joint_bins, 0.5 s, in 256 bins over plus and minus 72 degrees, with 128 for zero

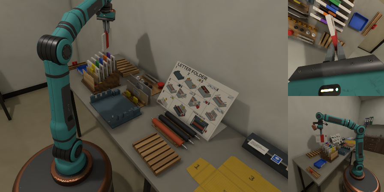R joints -31 3 76 0 102 -4, 583 307 357, 0 -1 -100, -57 82 0, 10. Camera -162 -809 802, 58 56 -59, 72 -69 6

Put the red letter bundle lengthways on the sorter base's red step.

123 115 141 128 127 97 0
